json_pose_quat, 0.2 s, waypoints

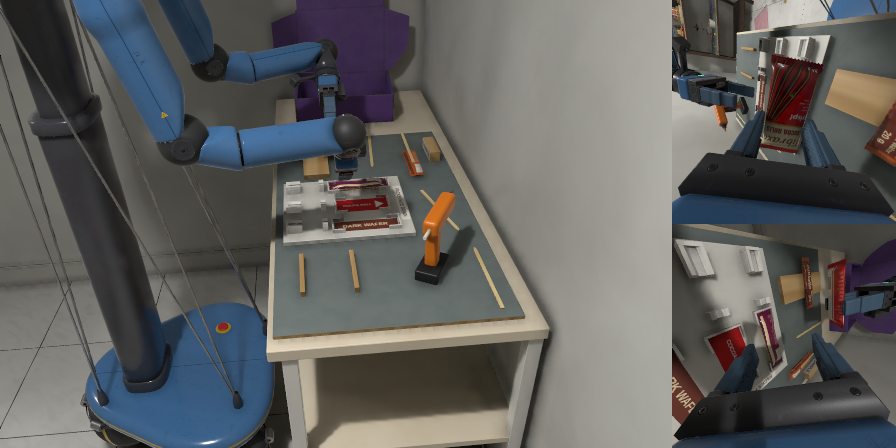R 475 15 140, 0 76 -65, 0 65 76, 75. L 459 191 152, -1 -78 -63, 1 63 -78, 53. Base. Camera 392 -1208 772, 4 83 -55, 100 -8 -4
{"right": {"position": [0.475, 0.015, 0.140], "rotation": [0.000, -0.001, -0.908, -0.419], "gripper": 0.075}, "left": {"position": [0.459, 0.191, 0.152], "rotation": [0.002, -0.004, -0.902, 0.431], "gripper": 0.053}, "base": [0.000, 0.000, 0.000]}

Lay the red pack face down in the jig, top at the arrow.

{"right": {"position": [0.467, -0.011, 0.151], "rotation": [-0.002, -0.004, -0.852, -0.523]}, "left": {"position": [0.469, 0.140, 0.160], "rotation": [0.002, -0.004, -0.848, 0.531], "gripper": 0.051}}
